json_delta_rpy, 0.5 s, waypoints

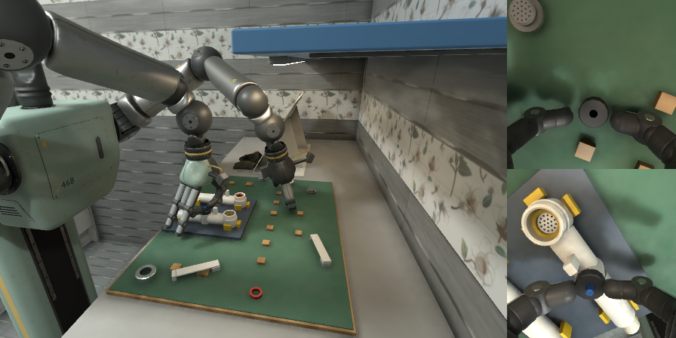R 443 11 52, 1 1 -100, -50 -87 -2, 21, tips 0 -21 126, 23 92 138, 0 18 127, -23 90 140. L 640 165 17, 23 15 -96, 28 -96 -8, 31, tips 0 25 129, 23 -103 129, 0 -23 130, -23 -101 131. Base. Camera 684 -533 397, -20 91 -37, 98 20 -2

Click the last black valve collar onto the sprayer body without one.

{"right": {"position": {"x": -0.7, "y": -1.4, "z": 5.1}, "rotation": {"roll": -0.5, "pitch": 0.5, "yaw": 0.1}, "grip": 0.04, "thumb": {"thumb_x": 0.0, "thumb_y": 3.4, "thumb_z": 1.8}, "index": {"index_x": 0.0, "index_y": -0.3, "index_z": 0.2}, "middle": {"middle_x": 0.0, "middle_y": -7.4, "middle_z": 0.6}, "ring": {"ring_x": 0.0, "ring_y": 2.0, "ring_z": -1.0}}, "left": {"position": {"x": 1.4, "y": 0.2, "z": -0.6}, "rotation": {"roll": 0.0, "pitch": 0.1, "yaw": 0.0}, "thumb": {"thumb_x": 0.0, "thumb_y": 0.1, "thumb_z": 0.1}, "index": {"index_x": 0.0, "index_y": 0.1, "index_z": 0.1}, "middle": {"middle_x": 0.0, "middle_y": -0.1, "middle_z": 0.3}, "ring": {"ring_x": 0.0, "ring_y": -2.9, "ring_z": -2.8}}, "base": {"forward": 0.0, "left": 0.1, "turn_left": 0.0}}
